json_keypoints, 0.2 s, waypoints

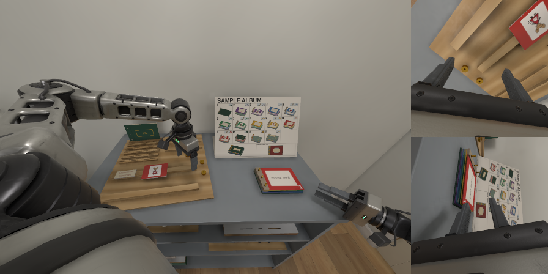R 570 -101 71, 12 98 -15, -14 17 98, 36. L 358 343 115, 0 0 -100, 20 98 0, 91. Base. Camera 109 53 511, 63 49 -60, 62 -79 0
{"right": {"points": [555.8, -218.8, 89.0, 573.6, -105.8, 43.1, 566.0, -96.3, 98.1]}, "left": {"points": [357.9, 343.8, 235.3, 369.3, 397.8, 115.0, 346.6, 288.7, 115.5]}, "base": [0.0, 0.0, 0.000]}

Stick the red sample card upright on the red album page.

{"right": {"points": [555.7, -218.8, 88.9, 573.6, -105.8, 43.0, 565.9, -96.3, 98.0]}, "left": {"points": [326.4, 393.6, 237.0, 346.3, 445.9, 117.1, 305.3, 342.3, 116.9]}}
